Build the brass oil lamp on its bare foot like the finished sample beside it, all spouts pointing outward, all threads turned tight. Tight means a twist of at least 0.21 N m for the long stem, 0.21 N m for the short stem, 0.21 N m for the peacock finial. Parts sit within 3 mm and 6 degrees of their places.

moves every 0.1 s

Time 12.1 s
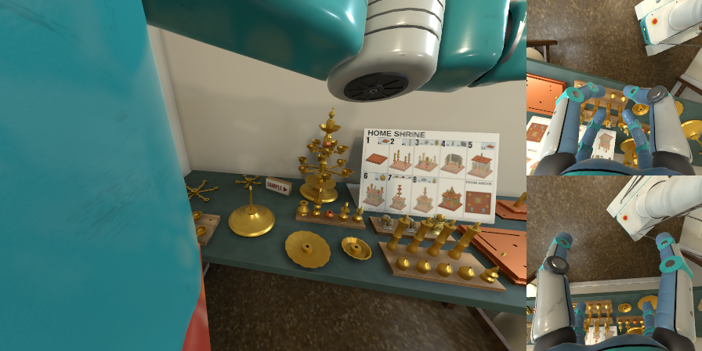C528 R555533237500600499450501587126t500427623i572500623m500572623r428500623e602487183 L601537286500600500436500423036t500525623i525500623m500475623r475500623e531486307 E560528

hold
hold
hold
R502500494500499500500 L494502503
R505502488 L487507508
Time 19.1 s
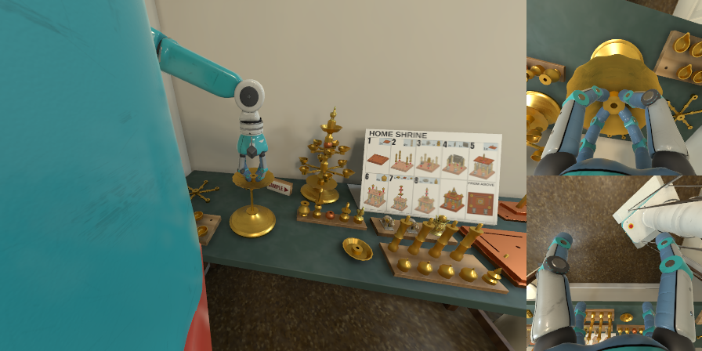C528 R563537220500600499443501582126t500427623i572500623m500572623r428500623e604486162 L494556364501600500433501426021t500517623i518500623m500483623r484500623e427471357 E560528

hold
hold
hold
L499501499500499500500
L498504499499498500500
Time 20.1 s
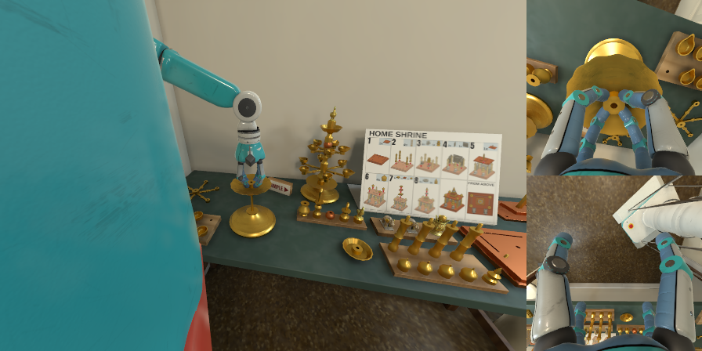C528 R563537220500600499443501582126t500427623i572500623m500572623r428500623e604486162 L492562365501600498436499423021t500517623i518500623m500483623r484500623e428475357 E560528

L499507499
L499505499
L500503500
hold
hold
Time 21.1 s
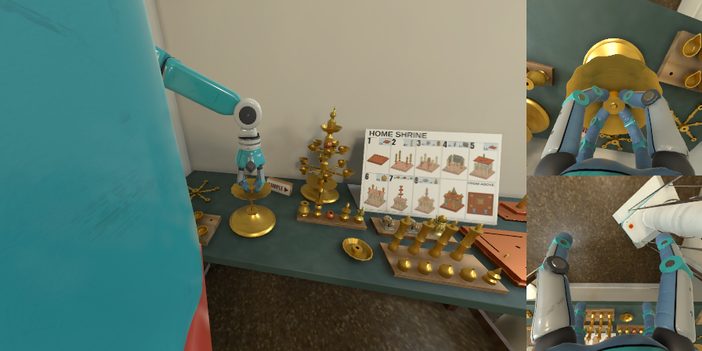C528 R563537220500600499443501582126t500427623i572500623m500572623r428500623e604486162 L492566365501600498436499423021t500517623i517500623m500483623r484500623e428478357 E560528

L499512499
L499517500
L500519500
L500519500
L500519499501500501500
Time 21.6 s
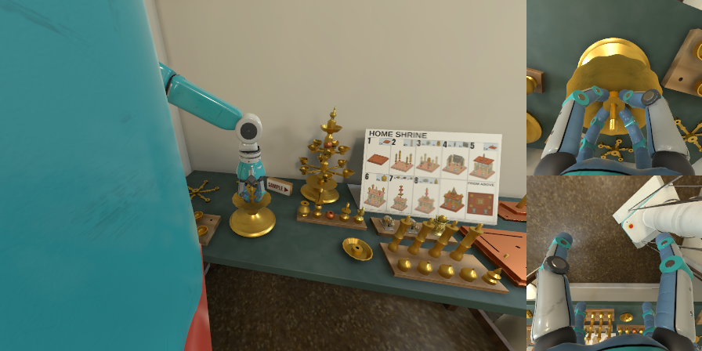C528 R563537220500600499443501582126t500427623i572500623m500572623r428500623e604486162 L492576365500600498436499423021t500517623i517500623m500483623r484500623e430486356 E560528

L500518499
L500514500
L499510500t500487493i480501489m500518490r519501490
L499505499
L500502500
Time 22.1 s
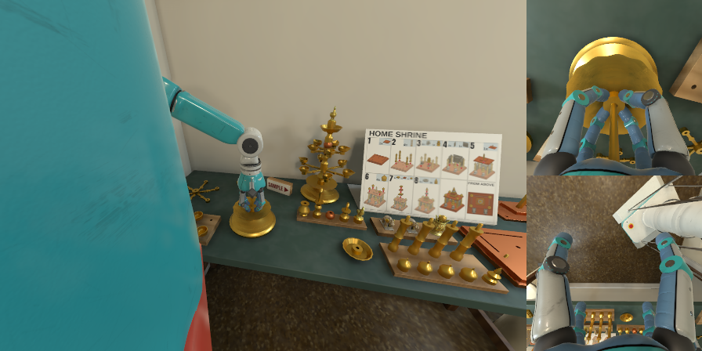C528 R563537220500600499443501582126t500427623i572500623m500572623r428500623e604486162 L492584365500600499436499423021t500517623i517500623m500483623r484500623e432492355 E560528

hold
hold
hold
L499500499500499500500t500493497i489501495m500510496r510501496
Lt500499500i499500500m500501500r501500500
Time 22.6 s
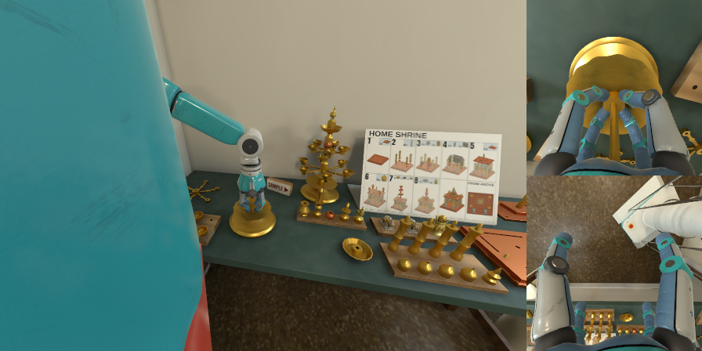C528 R563537220500600499443501582126t500427623i572500623m500572623r428500623e604486162 L492584365500600499436499423021t500517623i518500623m500483623r483500623e432492355 E560528

Lt500502500i501500500m500499500r499500500
L499499500t500503500i502500500m500498500r497500500
L499497500t500504499i503500499m500497499r497500499
L500493500t500505499i506500499m500494499r494500499
L500484500t500504500m500495500r494500500
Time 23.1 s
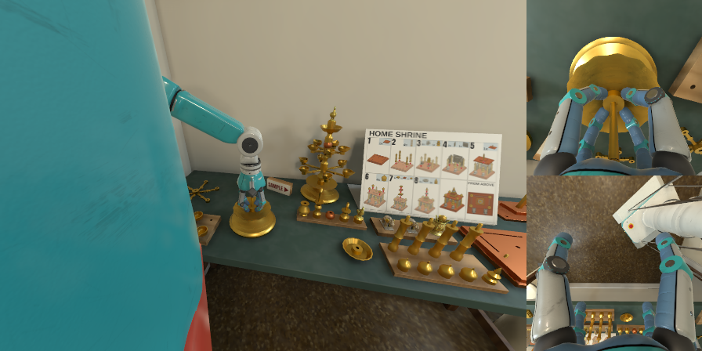C528 R563537220500600499443501582126t500427623i572500623m500572623r428500623e604486162 L492584365500600499437499423028t500521623i521500623m500480623r480500623e431491355 E560528

L500474500i504500500
L499465499
L500459499m500499500
L503457500
L509460501500502500500m500499500
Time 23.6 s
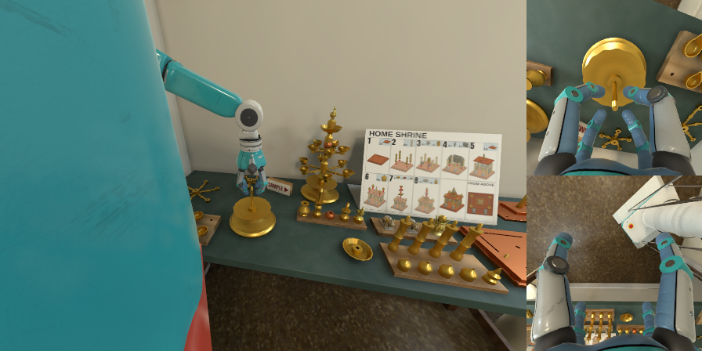C528 R563537220500600499443501582126t500427623i572500623m500572623r428500623e604486162 L493564365500600499437499423035t500525623i525500623m500476623r475500623e429478357 E560528

L525474502499505499500
L542489504499508498500
L552504506500509498500
L554515507501510498500e546534503
L553523505500511497500e547532499
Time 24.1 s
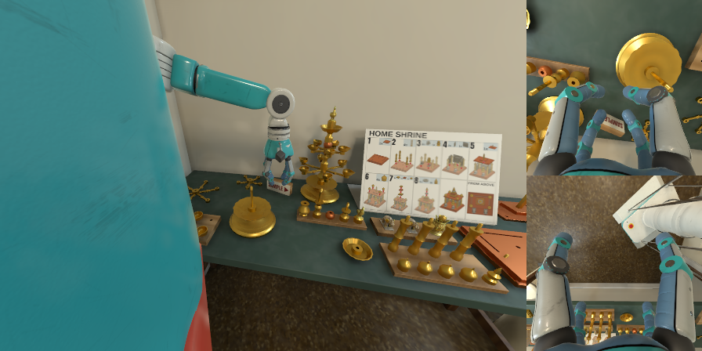C528 R563537220500600499443501582126t500427623i572500623m500572623r428500623e604486162 L515561368502600499426501433036t500525623i525500623m500475623r475500623e444488359 E560528

L548528505500511497500e545529495
L539529504501509498500
L530525503501507498500
L519518502501504498500
L510510501501502499500
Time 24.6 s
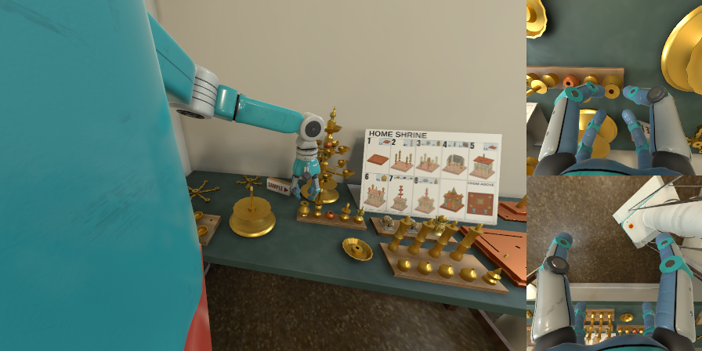C528 R563538220500600499443501582126t500427623i572500623m500572623r428500623e604486162 L535575369506600498417503445036t500525623i525500623m500475623r475500623e464501356 E560528

L504504500
hold
hold
hold
L499503499
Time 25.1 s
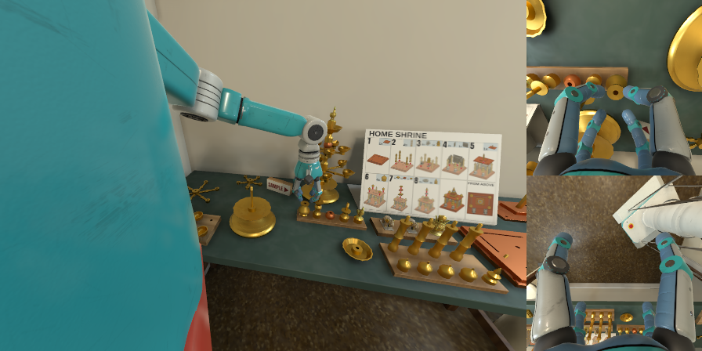C528 R563538220500600499443501582126t500427623i572500623m500572623r428500623e604486162 L537577370506600499416504446036t500525623i525500623m500475623r475500623e465501355 E560528

L499509499
L499515499
L499518500
L499514500
L500507499
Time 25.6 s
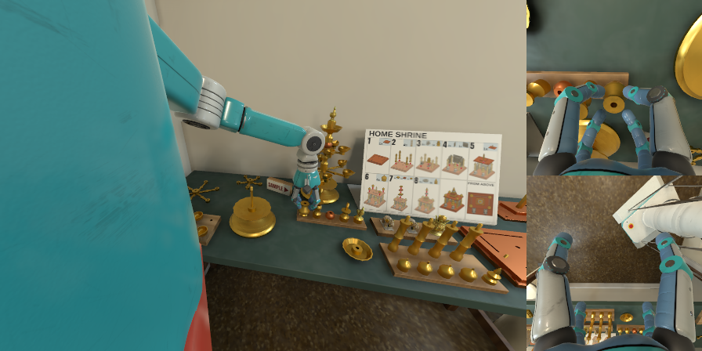C528 R563538220500600499443501582126t500427623i572500623m500572623r428500623e604486162 L536585370506600498416504446036t500525623i525500623m500475623r475500623e467505353 E560528

L500502500
hold
hold
hold
Lt500496500i496500500m500505500r505500500
hold
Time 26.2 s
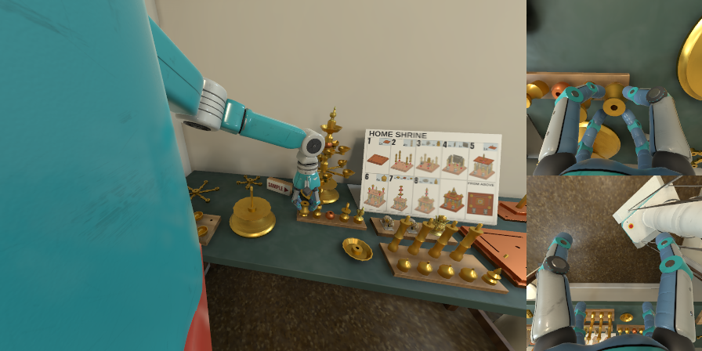C528 R563538220500600499443501582126t500427623i572500623m500572623r428500623e604486162 L537586370506600499416504446033t500523623i524500623m500477623r477500623e468506352 E560528

Lt500496500i496500500r505500500
Lt500496500i496500500m500505500r505500500
Lt500496500i496500500m500505500r505500500
Lt500496500i496500500m500505500r505500500
Lt500496500i496500500m500505500r505500500
Lt500501500i495500500m500501500r505500500
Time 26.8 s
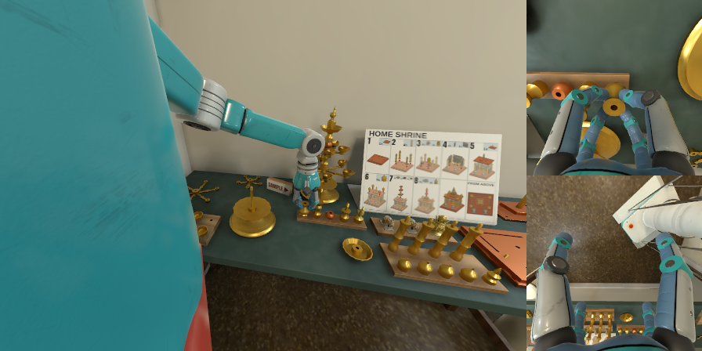C528 R563538220500600499443501582126t500427623i572500623m500572623r428500623e604486162 L537586370506600499416504446021t500517623i519500623m500483624r483500624e468506352 E560528

Lt500498499i497500499m500504498r504500498
Lt500492496i489500495m500512494r511500494
Lt500487493i483500490m500519489r517500489
Lt500491496i487500493m500514493r513500493
L500496499m500512494
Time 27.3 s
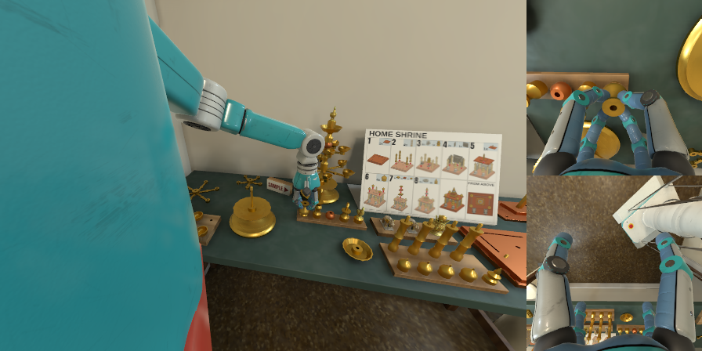C528 R563538220500600499443501582126t500427623i572500623m500572623r428500623e604486162 L536586370506600499416504445016t500515622i516500622m500486622r486500622e468506352 E560528

L500493499
L499486499
L497477499t500491496i487500494m500512494
L490469499t500490495i486500493m500513493r514500493
L479461498t500489494i484500491m500515491r516500491
